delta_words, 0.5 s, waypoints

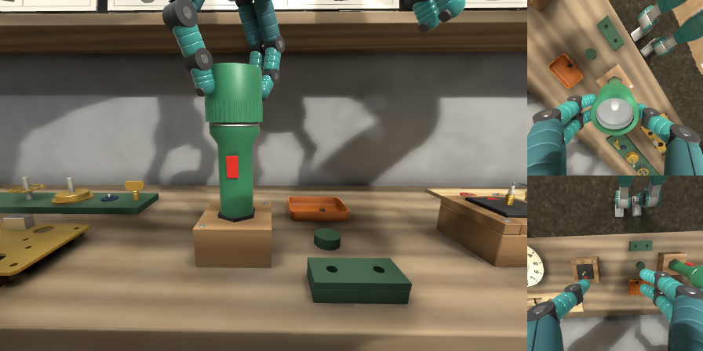R 183 -86 213, -2 100 0, -100 -2 1, 69, tips 0 -44 145, 12 42 146, -12 43 146. L -32 -35 258, 0 100 0, -64 0 -77, 51, tips 0 35 145, 12 -33 146, -12 -33 146. Base. Head 0 14. Camera 154, 0 24 97, 100 0 0

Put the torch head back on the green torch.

R right 0 open 1t500501500i500500500m500500500 L down 2 ccw 1 open 3t500503500i500498500m500498500 B500500500
